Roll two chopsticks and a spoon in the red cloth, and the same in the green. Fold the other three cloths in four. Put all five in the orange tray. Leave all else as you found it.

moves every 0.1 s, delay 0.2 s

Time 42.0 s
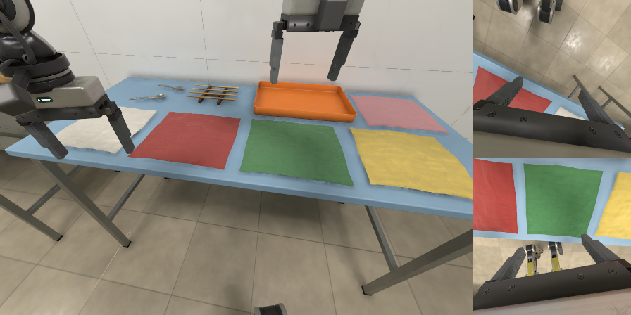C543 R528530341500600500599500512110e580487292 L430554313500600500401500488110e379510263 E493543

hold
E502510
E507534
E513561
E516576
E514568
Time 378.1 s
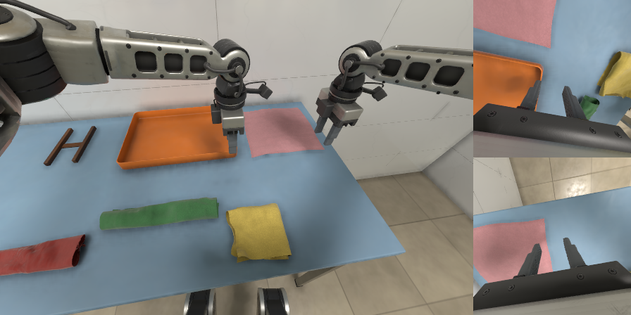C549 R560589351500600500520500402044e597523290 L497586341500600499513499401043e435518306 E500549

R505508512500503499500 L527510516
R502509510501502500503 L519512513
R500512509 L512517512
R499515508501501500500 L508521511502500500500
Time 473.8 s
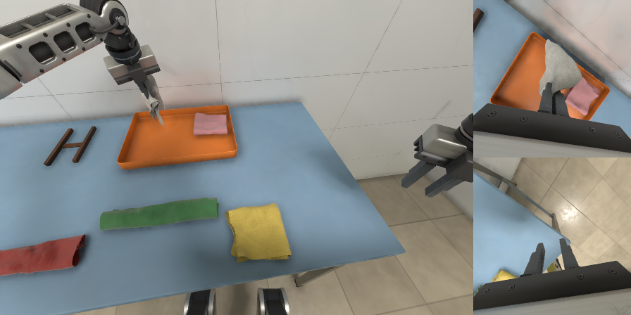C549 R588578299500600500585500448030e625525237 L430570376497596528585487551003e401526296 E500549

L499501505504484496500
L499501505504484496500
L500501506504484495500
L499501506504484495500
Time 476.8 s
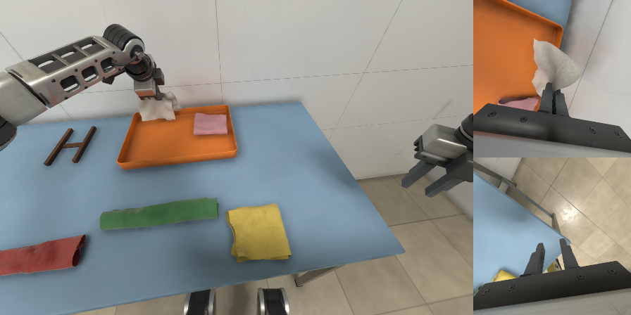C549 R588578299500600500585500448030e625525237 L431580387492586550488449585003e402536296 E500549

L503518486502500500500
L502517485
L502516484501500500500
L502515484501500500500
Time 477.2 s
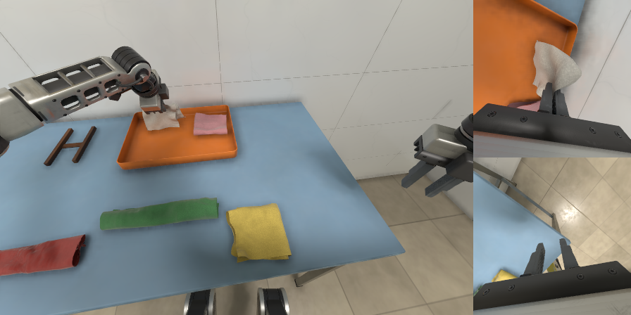C549 R588578299500600500585500448030e625525237 L433587382492585553488447584003e399538293 E500549

L502515483
L502515483
L502514483
L503513483
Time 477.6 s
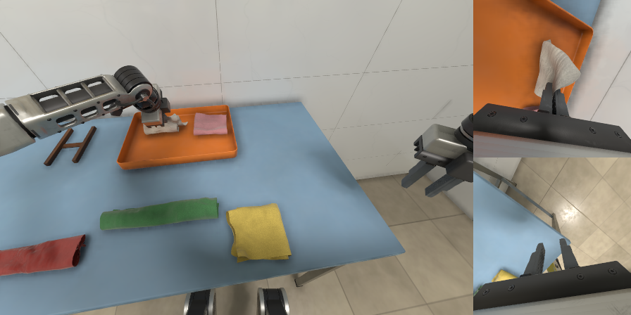C549 R588578299500600500585500448030e625525237 L434593375492584554488446583003e394541289 E500549

L503512482
L503511482
L502509482
L502508482
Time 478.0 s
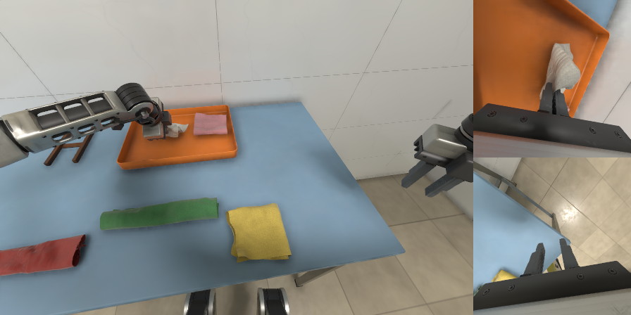C549 R588578299500600500585500448030e625525237 L435599367492584554488446583003e390544285 E500549

L502506483e493498494
L503505483e494500494
L503503484e495502494
L502503484e495501494
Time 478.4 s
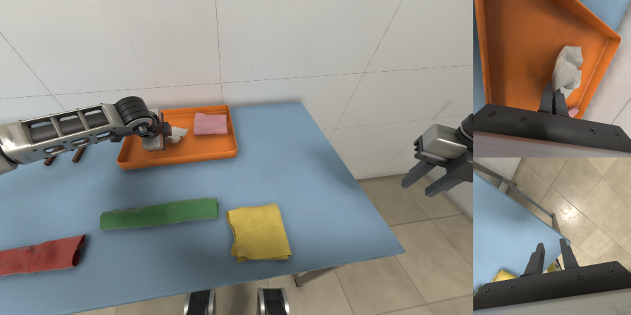C549 R588578299500600500585500448030e625525237 L436602360492584554488446583003e388545282 E500549

L502501488
L501501492
L500501496
hold
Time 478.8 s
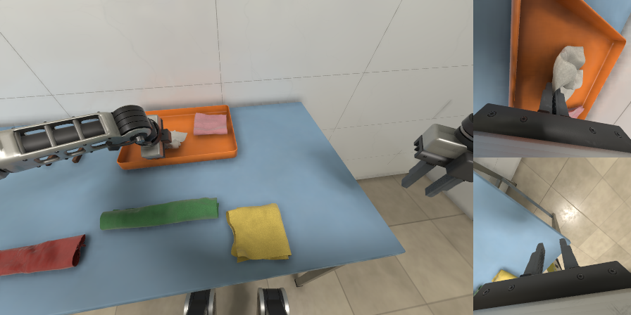C549 R588578299500600500585500448030e625525237 L437602354492584554488446583003e385545280 E500549

hold
L500499503500500500512
L500497504500500500519
L501493500498500500500
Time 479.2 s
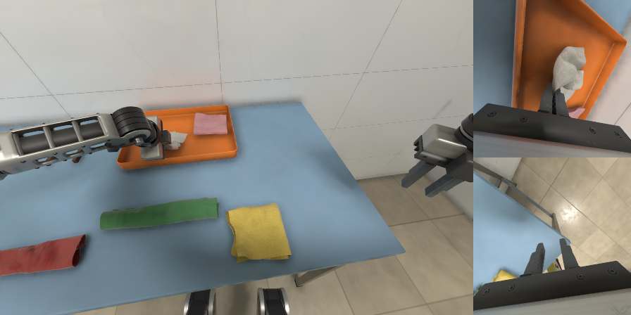C549 R588578299500600500585500448030e625525237 L437603354492584553488446583005e385545279 E500549

L502491494495500499500
L502488489493500499500
L500487487492502500500
L496487490492507501500
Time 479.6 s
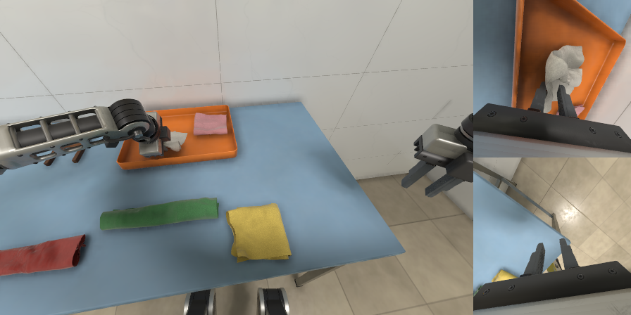C549 R588578299500600500585500448030e625525237 L437600353493587549487450586022e386544280 E500549

L491487495493511503500
L487486498493513504500
L485485499493514504500
L482486500493515504500
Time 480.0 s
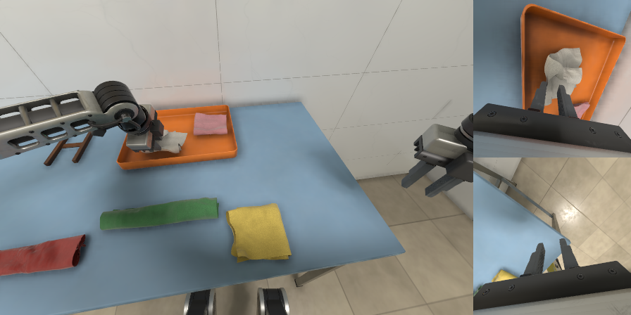C549 R588578299500600500585500448030e625525237 L435594349495591540499460591022e384540279 E500549

L480487500493515504500
L480487501493514504500
L481488501493514504500
L482490502493514504500
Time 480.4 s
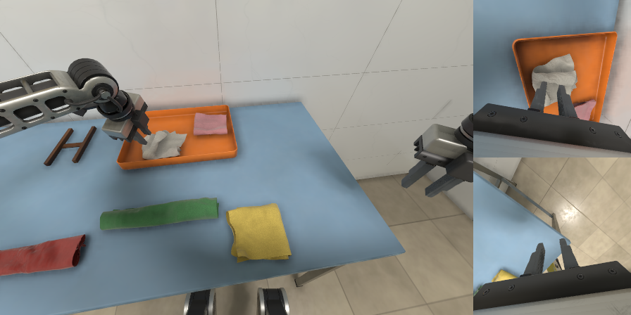C549 R588578299500600500585500448030e625525237 L426587349498595530524471593022e381535277 E500549

L483492502493514504500
L485493503494515504500
L487495503495515503500
L488496504496516503500
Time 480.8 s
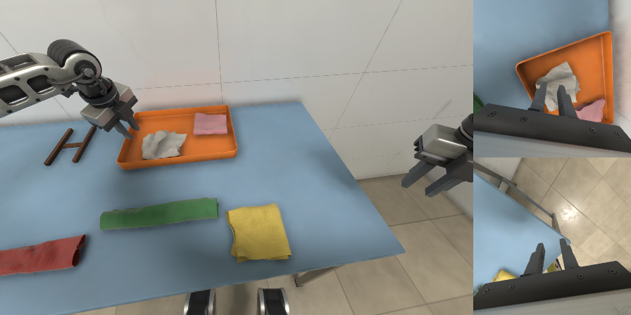C549 R588578299500600500585500448030e625525237 L419584350498598522542481589022e381533277 E500549

L488497504497516503500
L489498505497516502500e501493502
L489498505497516502500e502494503
L490497506497516502500
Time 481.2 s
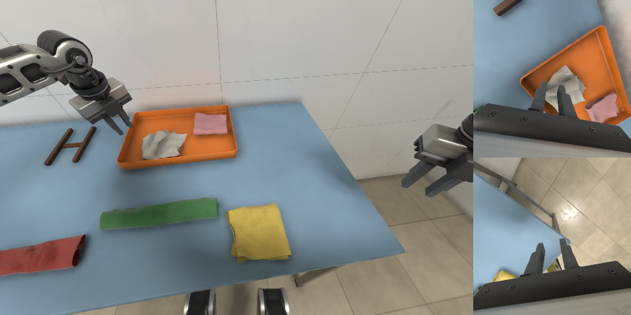C549 R588577299500600500585500448030e625525237 L414582352498599516565489576022e382531279 E500549

L491498506497515502500
L491498506497515502500
L491498506497515502500
L494499506497513501500
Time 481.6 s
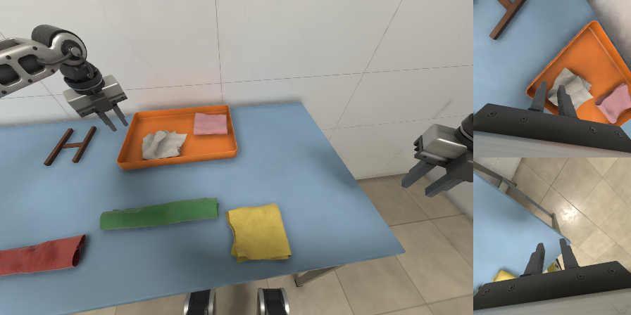C549 R588578299500600500585500448030e625525237 L410581354499599512579493561022e383530280 E500549

L496500504498509501500
L498500502499504501500
hold
hold
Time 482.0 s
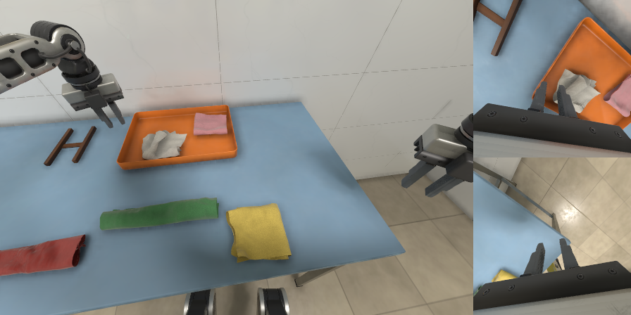C549 R588578299500600500585500448030e625525237 L407581356499600509588497547022e385529283 E500549

hold
L511502503499503501497
L524505506498506501500
L536508509497509502500
L541510511497511503492
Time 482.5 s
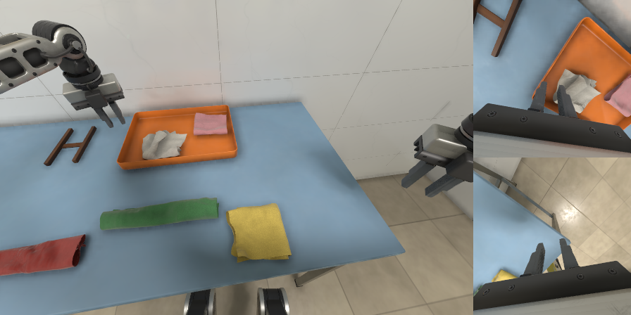C549 R588578299500600500585500448030e625525237 L409581357498600508589498546022e386529284 E500549

L540512511497512503500
L535514509496511503496
L529515507497511503500
L525516506497510502497
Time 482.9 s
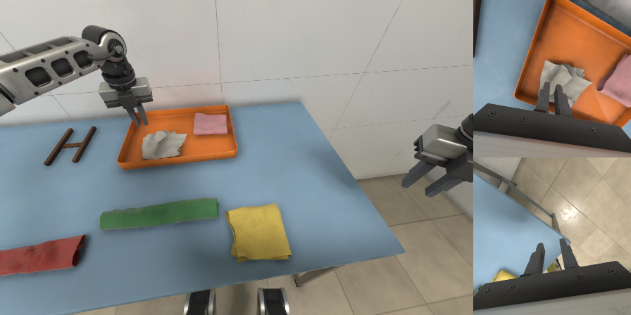C549 R588578299500600500585500448030e625525237 L425585361496600504595503532011e397531293 E500549

L521518506498507501500
L518521505498505500500
L511521503499503500500
L505519501500502500500
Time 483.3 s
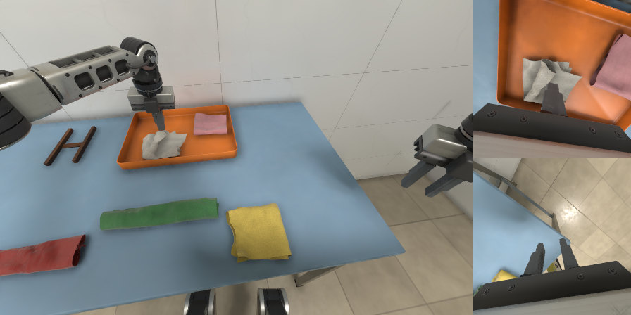C549 R588578299500600500585500448030e625525237 L436592364493600500598507518000e408534299 E500549

L502516500
L501514500
L500512500
L500510500
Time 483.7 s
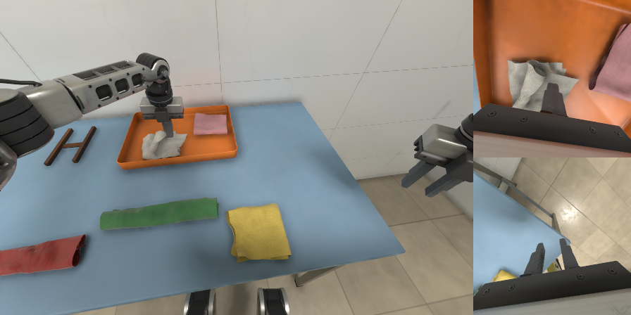C549 R588578299500600500585500448030e625525237 L440601364493600499599507515000e413538300 E500549

L500506500
L500503500
hold
hold
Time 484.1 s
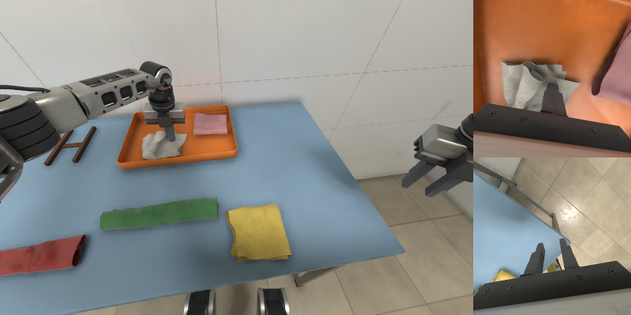C549 R588578299500600500585500448030e625525237 L440605364493600499599507515000e413539300 E500549

hold
hold
L500501500
hold
L500502500
hold
L499502500
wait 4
L498502500499500500510
L496502499499500500515
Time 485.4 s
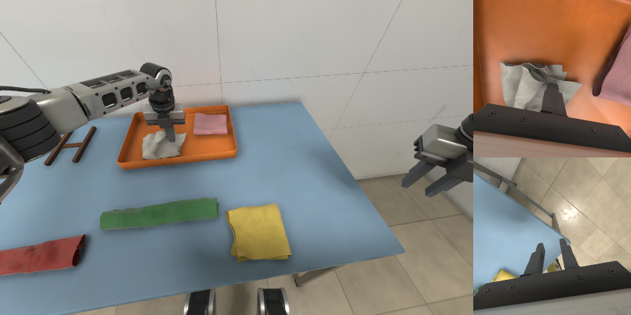C549 R588578299500600500585500448030e625525237 L440605365493600499599507515000e413540300 E500549

L495502499500500500500
L495502499500500500508
L495502499
L496502499500500500507
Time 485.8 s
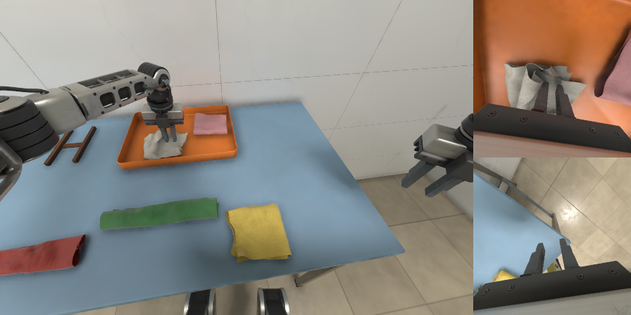C549 R588578299500600500585500448030e625525237 L438605364493600499599507515022e412540300 E500549

L495502499
L495502499500500500507
L495502499
L495502499499500501508
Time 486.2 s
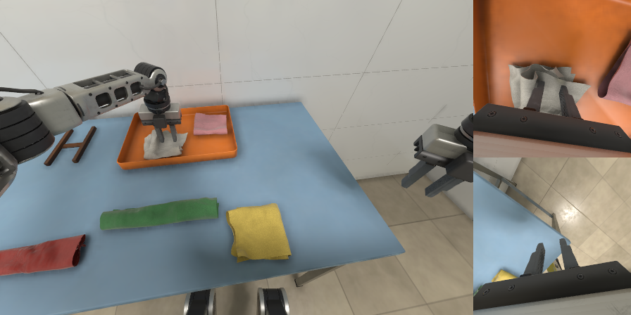C549 R588578299500600500585500448030e625525237 L437605364494600499599507515037e411540299 E500549

L495502499
L495502499500500501507
L494502498
L495502498500500500507
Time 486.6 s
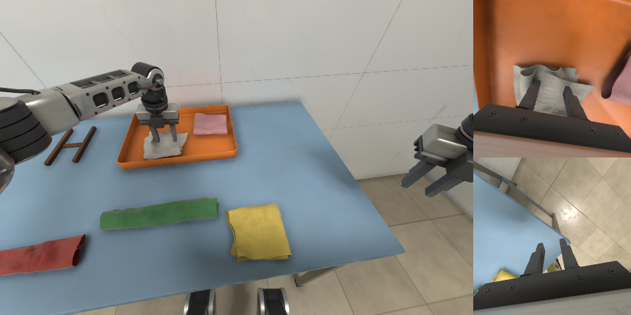C549 R588578299500600500585500448030e625525237 L435605364493600499599507515052e410539299 E500549

L495502499
L496502499
L496502499
hold
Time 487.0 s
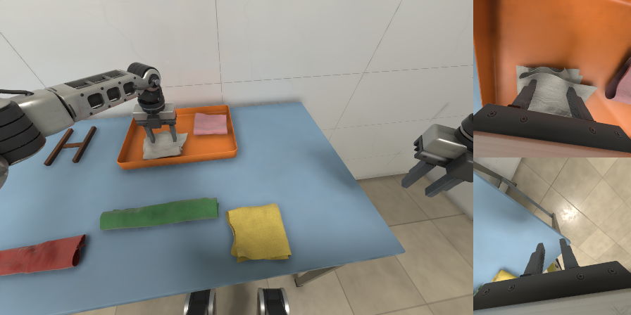C549 R588578299500600500585500448030e625525237 L433605364494600499599506515059e408539298 E500549

L499502500
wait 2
L498502499500500501507
L496502499500500501514
L495502499
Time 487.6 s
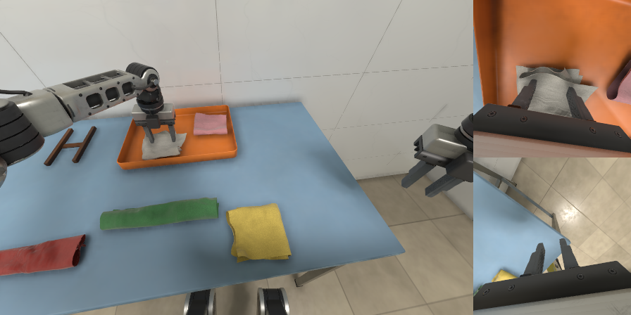C549 R588578299500600500585500448030e625525237 L432605363494600499599506515059e408539298 E500549

L496502499499500501507
L495502499
L495502499500500501507
L494502499
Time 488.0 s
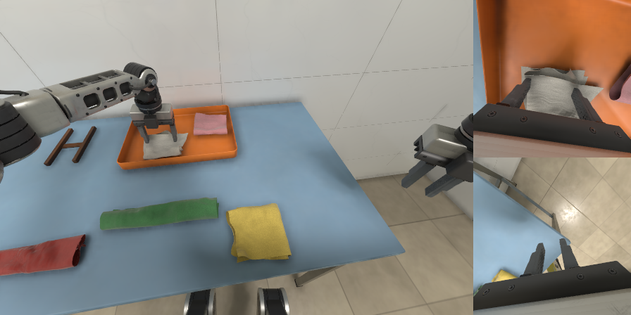C549 R588578299500600500585500448030e625525237 L431605363493600499599507515080e407539298 E500549

L495502499500500501507
L495502499
L496502499
L497502499
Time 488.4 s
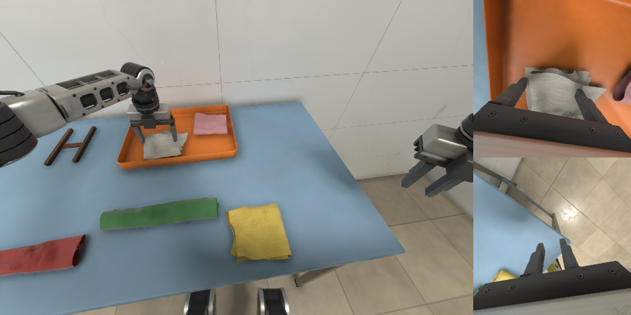C549 R588578299500600500585500448030e625525237 L429604363493600500599507515095e406539297 E500549

hold
hold
L499499500
L499495500499500500495
L499488500500501500500
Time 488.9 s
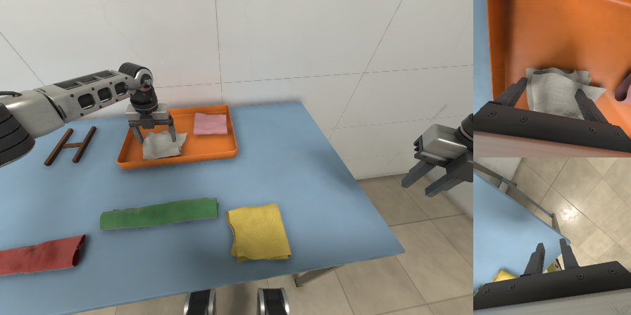C549 R588578299500600500585500448030e625525237 L428604363493600500599507515095e405539297 E500549

L499482501502503500492
L497477504504508498492
L496475507505512497492
L496477509505511497492
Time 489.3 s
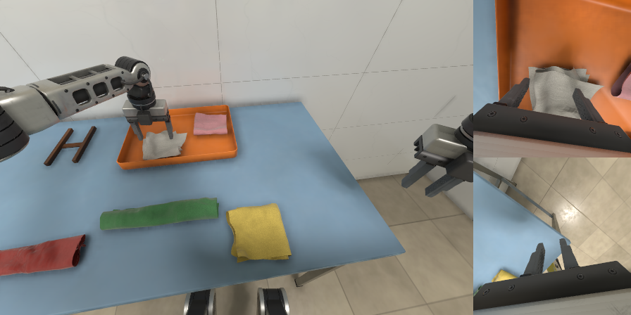C549 R588578299500600500585500448030e625525237 L428600363493600500599506513086e404537296 E500549

L497483508504508497492
L498491504502504498492
L499497501500501500492
L500500500500500500492
